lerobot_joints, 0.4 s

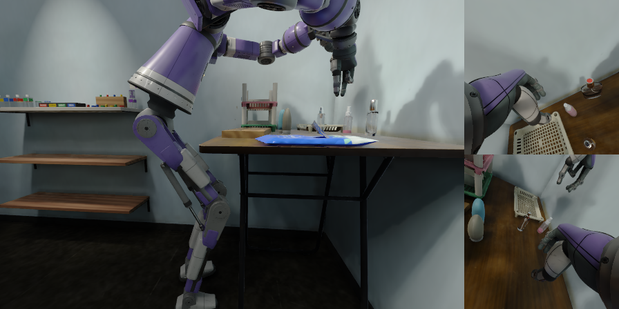R joints 58 67 -33 115 76 -61 -8, 475 -243 903, 0 0 -100, 73 69 0, 48, tips 15 15 124, 24 78 125, 7 78 125, -10 40 66. L joints 113 13 -78 80 53 -79 55, 625 -45 1009, -1 0 -100, -98 18 1, 40, tips 15 -19 124, 23 -74 126, 6 -74 126, -10 -40 66. Torso joints 415. Base. Camera 6 -892 806, 17 97 -16, 99 -17 0
{"right_j1.pos": 57.7, "right_j2.pos": 66.6, "right_j3.pos": -33.3, "right_j4.pos": 115.2, "right_j5.pos": 76.3, "right_j6.pos": -60.8, "right_j7.pos": -7.9, "right_grip.pos": 50, "right_thumb_x.pos": 14.5, "right_thumb_y.pos": 15.0, "right_thumb_z.pos": 124.1, "right_index_x.pos": 23.9, "right_index_y.pos": 77.9, "right_index_z.pos": 125.2, "right_middle_x.pos": 6.7, "right_middle_y.pos": 78.0, "right_middle_z.pos": 125.3, "right_ring_x.pos": -9.9, "right_ring_y.pos": 40.1, "right_ring_z.pos": 65.8, "left_j1.pos": 112.6, "left_j2.pos": 13.2, "left_j3.pos": -77.5, "left_j4.pos": 79.7, "left_j5.pos": 53.2, "left_j6.pos": -78.8, "left_j7.pos": 55.3, "left_grip.pos": 42, "left_thumb_x.pos": 15.0, "left_thumb_y.pos": -19.1, "left_thumb_z.pos": 124.2, "left_index_x.pos": 23.5, "left_index_y.pos": -74.2, "left_index_z.pos": 125.6, "left_middle_x.pos": 5.9, "left_middle_y.pos": -73.8, "left_middle_z.pos": 125.7, "left_ring_x.pos": -10.1, "left_ring_y.pos": -40.5, "left_ring_z.pos": 66.2, "t1.pos": 415.1, "forward.pos": 0.0, "left.pos": 0.0, "turn_left.pos": 0.0}

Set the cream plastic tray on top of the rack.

{"right_j1.pos": 57.7, "right_j2.pos": 66.5, "right_j3.pos": -33.3, "right_j4.pos": 115.0, "right_j5.pos": 76.2, "right_j6.pos": -60.9, "right_j7.pos": -8.0, "right_grip.pos": 50, "right_thumb_x.pos": 14.6, "right_thumb_y.pos": 14.8, "right_thumb_z.pos": 124.1, "right_index_x.pos": 23.9, "right_index_y.pos": 78.0, "right_index_z.pos": 125.1, "right_middle_x.pos": 6.6, "right_middle_y.pos": 78.1, "right_middle_z.pos": 125.3, "right_ring_x.pos": -9.9, "right_ring_y.pos": 40.1, "right_ring_z.pos": 65.5, "left_j1.pos": 112.6, "left_j2.pos": 13.2, "left_j3.pos": -77.5, "left_j4.pos": 79.6, "left_j5.pos": 53.1, "left_j6.pos": -78.6, "left_j7.pos": 55.2, "left_grip.pos": 42, "left_thumb_x.pos": 15.1, "left_thumb_y.pos": -18.9, "left_thumb_z.pos": 124.2, "left_index_x.pos": 23.4, "left_index_y.pos": -74.2, "left_index_z.pos": 125.6, "left_middle_x.pos": 5.8, "left_middle_y.pos": -73.9, "left_middle_z.pos": 125.7, "left_ring_x.pos": -10.1, "left_ring_y.pos": -40.5, "left_ring_z.pos": 66.3, "t1.pos": 415.1, "forward.pos": -2.4, "left.pos": 0.7, "turn_left.pos": 0.0}
